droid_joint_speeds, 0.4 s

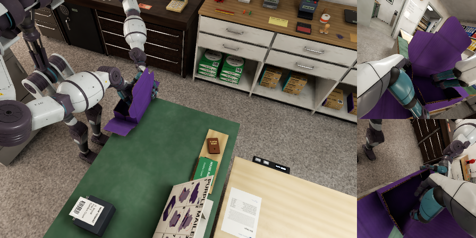R joints 89 41 -107 122 55 -50 -31, 524 -25 913, 52 -16 -84, -32 88 -36, 44, tips 22 29 153, 31 99 156, 6 87 155. L joints 47 63 -83 114 111 8 15, 502 92 875, -2 -89 -45, -100 2 1, 119, tips 23 18 148, 30 -139 146, 6 -136 151. Torso joints 553. Base. Camera 1019 -703 1879, -19 56 -81, 93 36 3

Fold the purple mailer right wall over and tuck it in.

[0.08, 0.26, 0.15, 0.19, 0.04, 0.06, 0.32, 0.68, 0.000, 0.000, 0.000, -0.003, -0.025, -0.003, 0.000, 0.000, 0.000, 0.00, 0.00, 0.00, 0.00, 0.00, 0.00, 0.00, 0.00, -0.002, 0.002, -0.001, 0.000, 0.000, 0.000, 0.000, 0.004, 0.001, -0.001, 0.000, 0.000, 0.000]
